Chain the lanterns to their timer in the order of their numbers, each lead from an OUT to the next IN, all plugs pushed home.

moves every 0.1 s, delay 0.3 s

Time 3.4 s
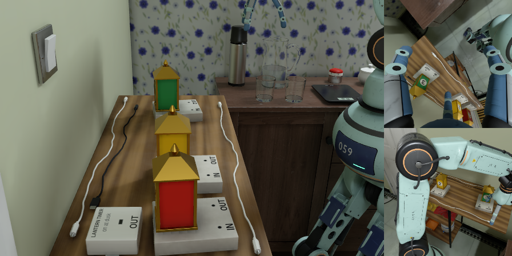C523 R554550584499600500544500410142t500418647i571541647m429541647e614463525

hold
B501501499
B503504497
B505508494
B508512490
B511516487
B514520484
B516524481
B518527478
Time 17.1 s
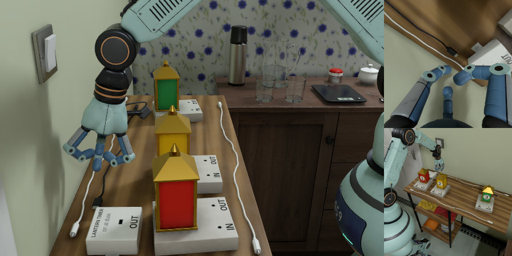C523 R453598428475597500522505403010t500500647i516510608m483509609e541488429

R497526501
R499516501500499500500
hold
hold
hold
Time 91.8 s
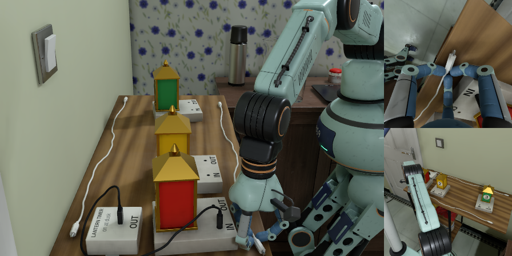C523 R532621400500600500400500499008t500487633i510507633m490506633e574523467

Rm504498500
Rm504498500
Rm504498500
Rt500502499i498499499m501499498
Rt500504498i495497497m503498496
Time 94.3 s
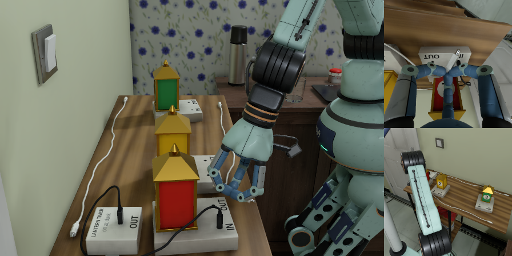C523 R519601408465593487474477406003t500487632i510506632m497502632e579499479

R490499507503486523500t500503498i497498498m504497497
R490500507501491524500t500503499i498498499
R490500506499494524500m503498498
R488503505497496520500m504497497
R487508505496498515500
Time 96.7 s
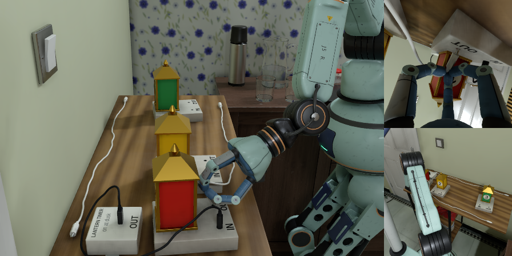C523 R507603415418548469526482405002t500487633i510506632m497502633e579500477

R503501501508495490500
R503501501509495490500
R503501500509495490500
R503502500508495490500
R503502500508495490500
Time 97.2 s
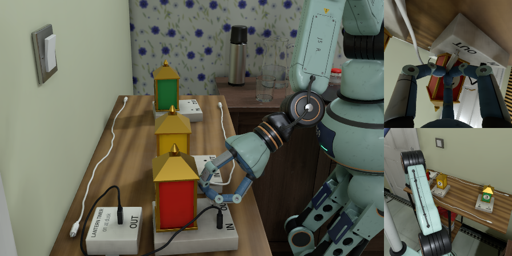C523 R508603415424557469529487405002t500487633i509506632m497502633e579497480

R503502501508495489500
R503503500508495489500
R503503499507495490500
R502503499505497494500
Rm505498497
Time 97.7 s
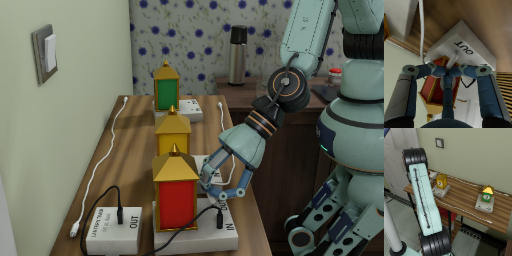C523 R510603415439574473536496407002t500487633i509506632m496502633e579494483

hold
hold
hold
R501502500
R500500500
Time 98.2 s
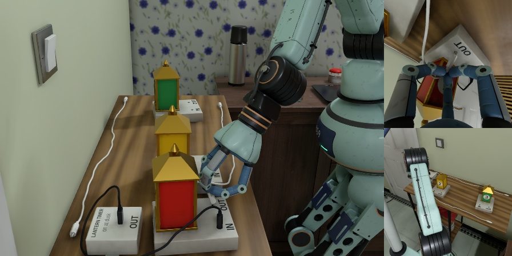C523 R510603415447581476540499408002t500487633i509506632m496502633e578494484

R499500500
R498501500
R499502500
R500504500
hold
hold
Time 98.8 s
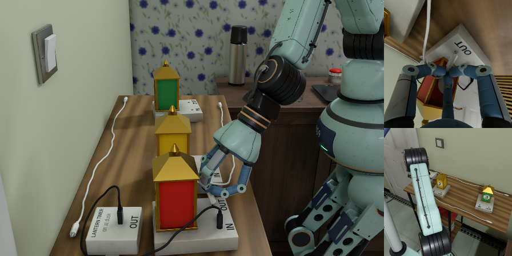C523 R510603415447581476540499408002t500487633i509506632m496502633e578494484

hold
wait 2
R501503500504497495500t500504497i497497497m507497495
R502503500508495490500
R502503500510494488500t500504498
R503504500511494487500i497497498
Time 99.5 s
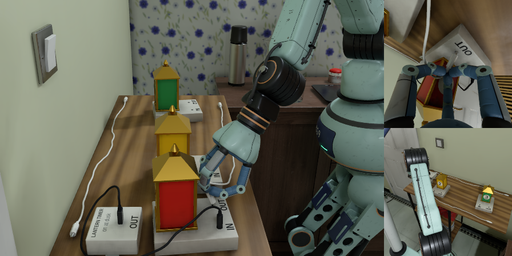C523 R510603415447581476540499408002t500487633i509506632m496502633e578494484

R503504500510494487500
R504505500510494487500
R504506500510493487500
R504507500509494488500
R503511500506497492500
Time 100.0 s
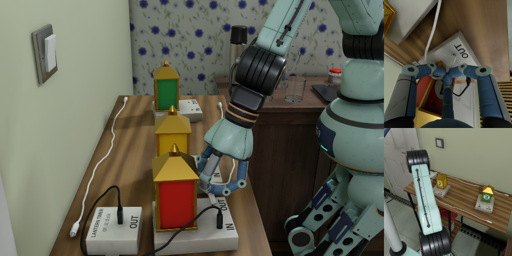C523 R511604415467593486550505413002t500487632i508506631m496502633e575498482

R502516500
R502519501t500505498i496497497m508496495
R502520502
R502517502t500506498i495496497m510494494
hold
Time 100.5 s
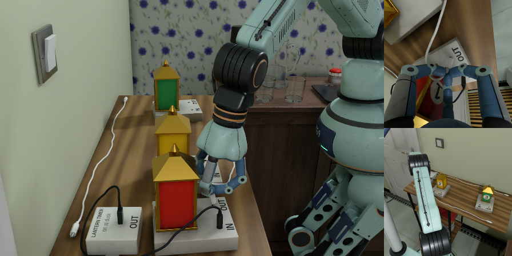C523 R512605414482598495557507418002t500487631i508506631m496503632e571506479

hold
hold
R499506500t500506499m509494495
R499500500t500502500i499499499m504497497
R499499500t500495501i506503501m492504500
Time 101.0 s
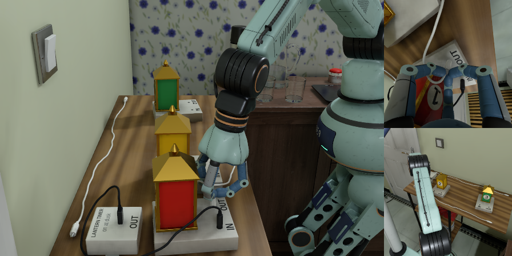C523 R513606415482598495557507418003t500487630i508505630m496503632e571507479

R499498500t500490502i511506502m485508500
R502486501t500490502i511506502m484508500
R507472503t500492501m489506501
R511463505t500495501m495503501
R514462507t500499500
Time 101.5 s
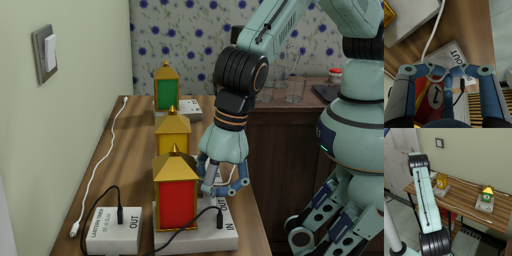C523 R513606415483598496557507418013t500483632i513508631m490506632e571506479

R516466508t500501500
R517471508
R511483506t500501500
R503494502
hold
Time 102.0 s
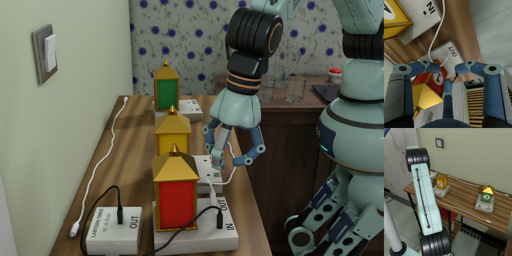C523 R519588418483598496557506418031t500475633i520512633m480512633e578493485

hold
hold
hold
R501497513t500502499i498499499m503498499
R501494527500500499500t500504498i494497497m506497497
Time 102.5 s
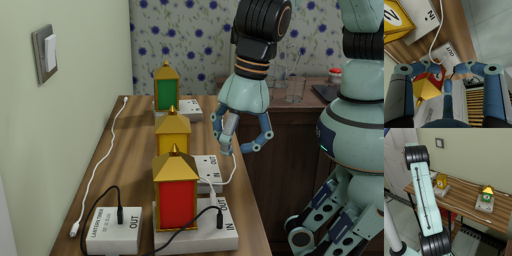C523 R522583419483598496557507418031t500476633i520512633m480512633e580490487

R501495544500500498500t500502499i497498499m503498499
R501500557501500497500t500500501i501500501m499501501
R501505563
R501507565501501497500t500499501m498501501
R502508566501501497500
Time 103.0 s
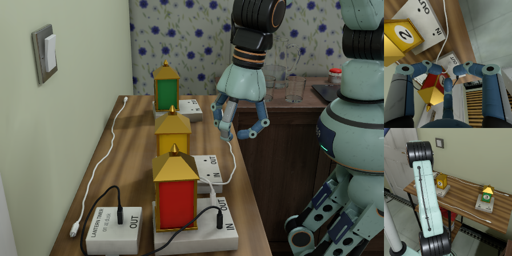C523 R522582433485599496557505418023t500479631i516510631m483510631e581484494

R501509566501501497500
R501510565
R501510565501501498500
R502510564501501497500
R502511564502501497500
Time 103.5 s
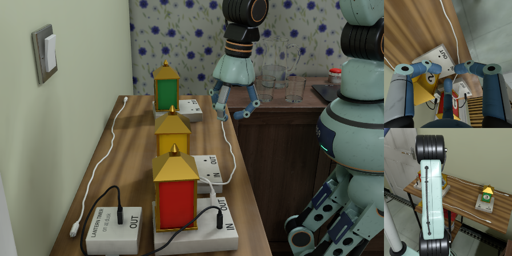C523 R523586469489599497556503418027t500478633i519511632m481511633e584474513

R501512564
R501512564501500498500
R501512565501500497500
R501513565501501497500
R501514564502501498500
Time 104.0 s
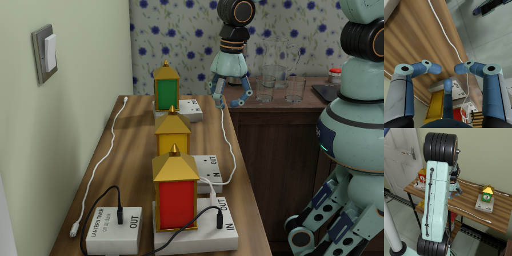C523 R524593504493600497556502417028t500478633i519511632m481511633e586470526

R501515564502501498500
R501516563
R501518564501501498500
R501519562
R500521557502500498500
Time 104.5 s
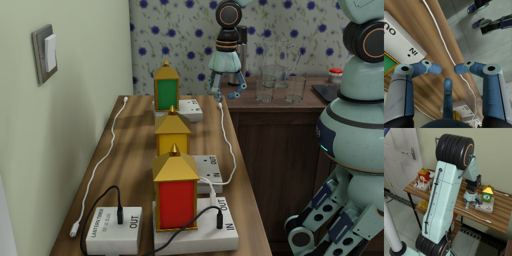C523 R524600540497600498554500416028t500478633i519511632m481511633e583471537

R500522544
R500521529
R499512514
R499504504
hold
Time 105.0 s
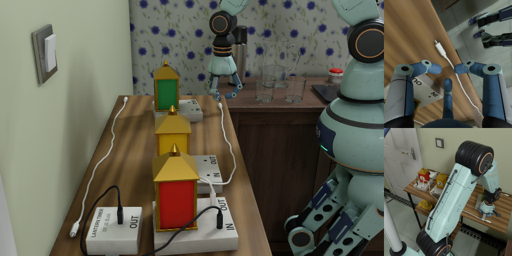C523 R525611569500600499554499416028t500478633i519511632m481511633e574477551

hold
hold
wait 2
R500506499
R500511499
R500514499
